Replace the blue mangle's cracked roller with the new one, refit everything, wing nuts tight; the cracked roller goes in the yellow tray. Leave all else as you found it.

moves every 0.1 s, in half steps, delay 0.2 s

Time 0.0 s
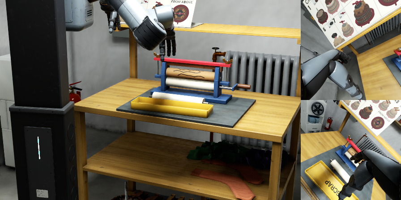C516 R518600757500600500517500599096t517487622i529606624m506607625r482607621e502559644 L457582831500600499481499402096t517513622i529394623m506393625r482393621e364525792

hold
L501500498
L504502495498498495500
L513504488492496487500e494504500
L521506478486494478500e494506500
L528506468479492469500e487508500
L535506459474488459500e479512499
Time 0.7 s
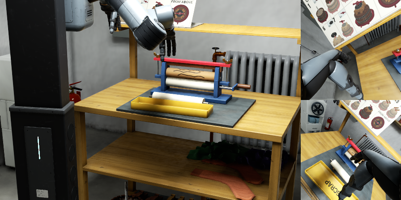C516 R518600757500600500517500599096t517487622i529606624m506607625r482607621e502559644 L459582829504600497483498402096t517513622i529394623m506393625r482393621e363526792

L542502451466482452500e477514498
L547492444457476447500e480518497
L548478441448470442500e473518497
L546462442438466436500e470522496
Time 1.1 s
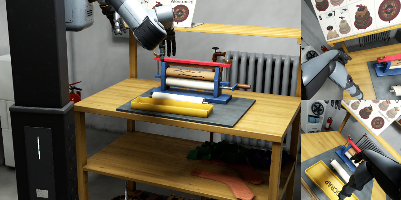C516 R518600757500600500517500599096t517487622i529606624m506607625r482607621e502559644 L467583820533592480489482402096t517513622i529394623m506393625r482393621e360528792

L543444445427460430500e464524494
L534426457417454429500e460522492
L523410472404448428500e461524491
L508400494394444429500e455522489
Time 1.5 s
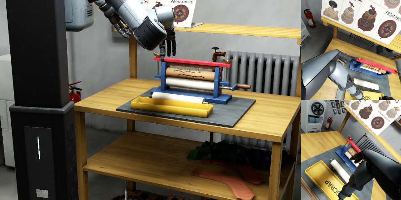C516 R518600757500600500517500599096t517487622i529606624m506607625r482607621e502559644 L479574807576552461496443418096t517513622i529394623m506393625r482393621e353532791

L489396519383442427500e452524485
L470404544376442429500e449526482
L448420569370440429500e450526480
L429440587364438429500
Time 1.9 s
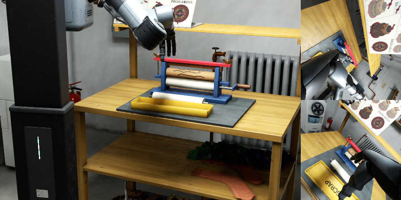C516 R518600757500600500517500599096t517487622i529606624m506607625r482607621e502559644 L481548807596473496472405486096t517513622i529394623m506393625r482393621e342538788

L413468599364438429500
L399500600366438428500
L390534595370436429500
L382562584374434430500e454524469
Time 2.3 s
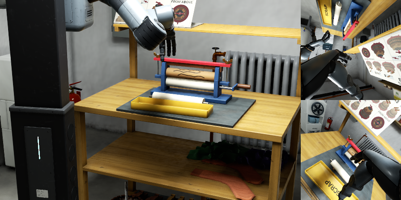C516 R518600757500600500517500599096t517487622i529606624m506607625r482607621e502559644 L467536827566462565429442540096t517513622i529394623m506393625r482393621e333539785

L378582565380432432500e455510471
L379592544387430435500e456508470
L384596523397432443500e459506471
L392592500409434451500e461500473
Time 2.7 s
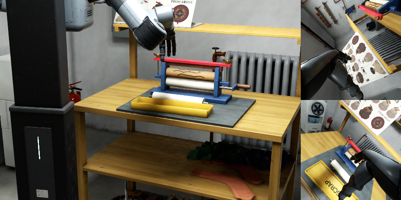C516 R518600757500600500517500599096t517487622i529606624m506607625r482607621e502559644 L441550846519524595403521514096t517513622i529394623m506393625r482393621e323544779

L402586483421436460500e462496474
L413576471431440467500e468494476
L423568465437444474500e471492479
L432562457444448478500e474490483
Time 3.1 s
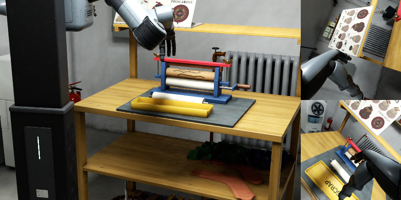C516 R518600757500600500517500599096t517487622i529606624m506607625r482607621e502559644 L417572846499580560427540445096t517513622i529394623m506393625r482393621e314544772

L441552456453454483500e478492484
L451542458462462489500e482494485
L461534461468468493500e487494489
L469526468475474498500e490494492
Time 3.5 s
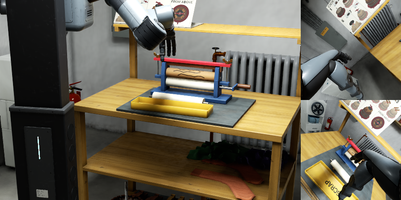C516 R518600757500600500517500599096t517487622i529606624m506607625r482607621e502559644 L402587836498598521461519410096t517513622i529394623m506393625r482393621e308542768

L480516478484482498500
L488510487490490499500
L496504494496496501500
hold
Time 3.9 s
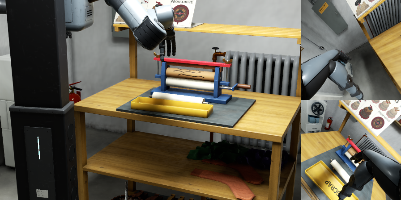C516 R518600757500600500517500599096t517487622i529606624m506607625r482607621e502559644 L394593828500600501481501402096t517513622i529394623m506393625r482393621e306541765

hold
hold
B500500499
B500500495
B500500489
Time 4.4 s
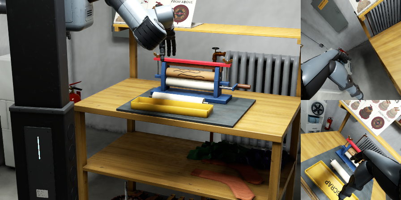C516 R518600757500600500517500599096t517487622i529606624m506607625r482607621e502559644 L394593827500600500482500402096t517513622i529394623m506393625r482393621e306541766

B500500481
B500500474
R501500498e505490498 L503500499 B500500468
Re508488496 B500500463
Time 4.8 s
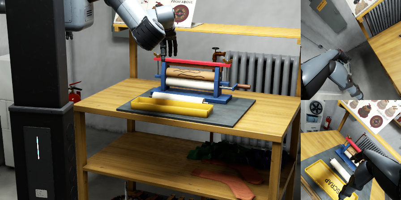C516 R520600753500600500521500598096t517487622i529606624m506607625r482607621e500559640 L399593828500600500478500402096t517513622i529394623m506393625r482393621e310541771

R501500498 B500500457
B500500452
B500500446
R501500498e503494497 B500500441
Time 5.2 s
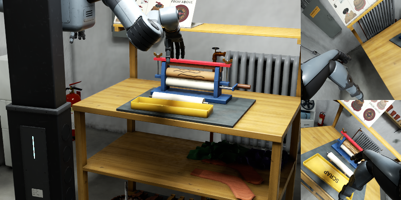C516 R526600741500600500530500595096t517487622i529606624m506607625r482607621e496557631 L413593828500600500469500405096t517513622i529394623m506393625r482393621e317542779

Re505492498 L503500499 B500500437
B500500433
B500500429
B500500425
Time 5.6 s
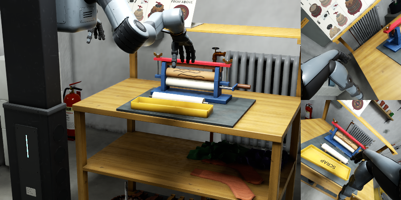C516 R534600716500600500549500587096t517487622i529606623m506607625r482607621e481556612 L441593824500600500450500413096t517513622i529394623m506393625r482393621e340542797

B500500422
Re503494497 B500500419
R501500498 B500500417
B500500416
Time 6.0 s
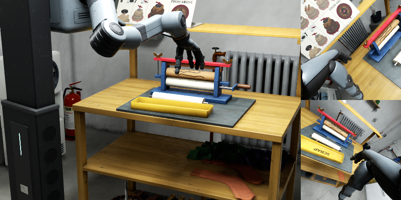C516 R537600691500600500565500576096t517487622i529606623m506607625r482607621e467556601 L467593815500600500434500425096t517513622i529394623m506393625r482393621e360542807

B500500415
B500500414
B500500414
B500500414
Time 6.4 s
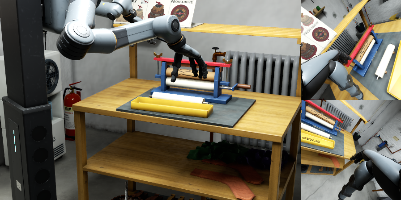C516 R534600658500600500582500557096t517487622i529606623m506607625r482607621e444555588 L497593795500600500418500443096t517513622i529394623m506393625r482393621e391542815

B500500415
B500500418
B500500420
B500500422
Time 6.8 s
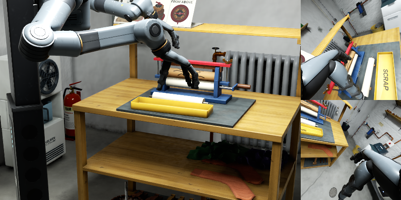C516 R522600627500600500594500535096t517487622i529606623m506607625r482607621e417555582 L522593769500600500406500466096t517513622i529394623m506393625r482393621e424542815

B500500425
B500500429
B500500433
B500500438
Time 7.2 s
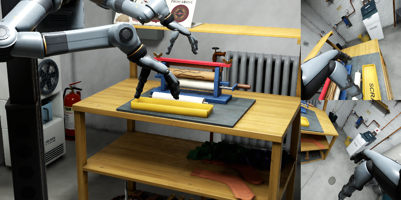C516 R502600599500600500600500509096t517487622i529606623m506607625r482607621e386555584 L539593736500600500400500492096t517513622i529394623m506393625r482393621e459542805

B500500442
B500500447
R501500503e502508505 B500500453
L499500502 B500500458
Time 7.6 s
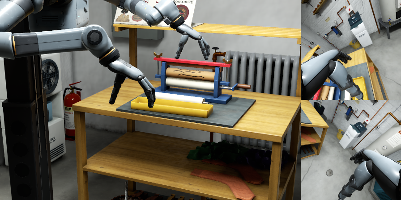C516 R486600585500600500600500493096t517487622i529606623m506607625r482607621e372555588 L545593714500600500400500509096t517513622i529394623m506393625r482393621e475542796

B500500464
B500500470
Re502508505 B500500476
B500500483
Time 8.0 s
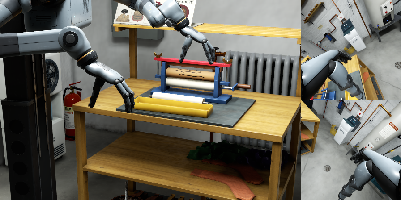C516 R472600575500600500598500480096t517487622i529606623m506607625r482607621e359557594 L547593696500600500402500521096t517513622i529394623m506393625r482393621e488542787

R502498501e506514508 L501500504 B500500490
B501500496
R501500503 B506500500
B516500500
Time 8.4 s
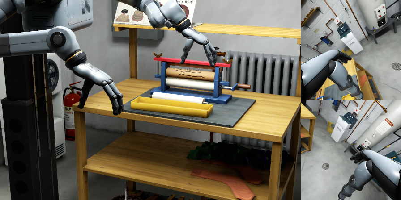C516 R466600572500600500597500474096t517487622i529606623m506607625r482607621e355559598 L547593689500600500404500527096t517513622i529394623m506393625r482393621e494541782

B529500500
B540500500
L512506496 B549500500
B556500500
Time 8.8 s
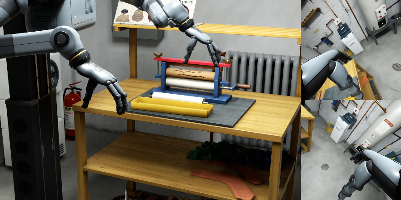C516 R473600570501600500597499474096t517487622i529606623m506607625r482607621e366559595 L554593687501600500404501527096t517513622i529394623m506393625r482393621e505541779

B562500500
B564500500
B566500500
B563500500
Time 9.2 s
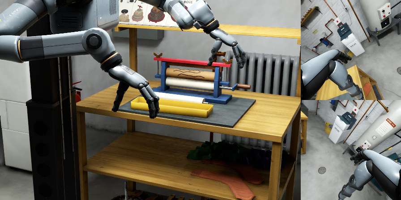C516 R498600563500600500597500474096t517487622i529606623m506607625r482607621e391559588 L580593680500600500404500527096t517513622i529394623m506393625r482393621e530541772

B560500500
B554500500
B546500500
B536500500
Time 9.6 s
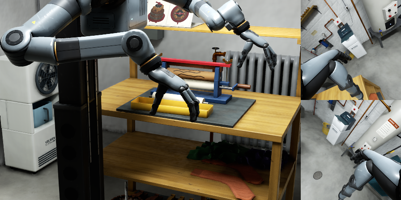C516 R522600556500600500597500474096t517487622i529606623m506607625r482607621e411559582 L603594673500600500404500527096t517513622i529394623m506393625r482393621e549541767

B526500500
B513500500
B504500502
B500500507
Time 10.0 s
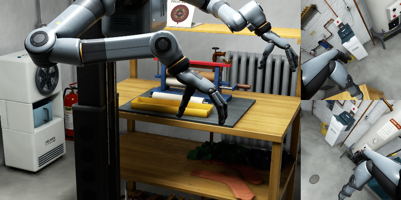C516 R539601551500600500597500474096t517487622i529606623m506607625r482607621e428559578 L620594668500600500404500527096t517513622i529394623m506393625r482393621e566541762

B499500514
L500500500 B499500523
Re500494494 L504502501 B500500530
R506500502 B501500537
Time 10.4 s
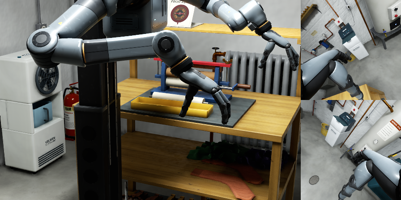C516 R541600553500600500597500476096t517487622i529606623m506607625r482607621e430559576 L619593672500600500403500525096t517513622i529394623m506393625r482393621e563541765

B500500543
L499500502 B500500549
B500500555
B500500560
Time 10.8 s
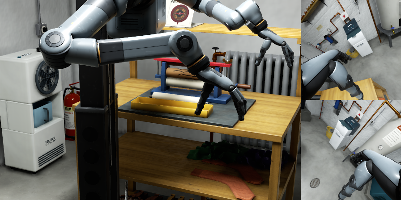C516 R555600561500600500599500488096t517487622i529606623m506607625r482607621e443558570 L618593688500600500401500513096t517513622i529394623m506393625r482393621e550541775

R502500501 B500500565
B500500570
L499500502 B500500574
Re501506504 B500500577
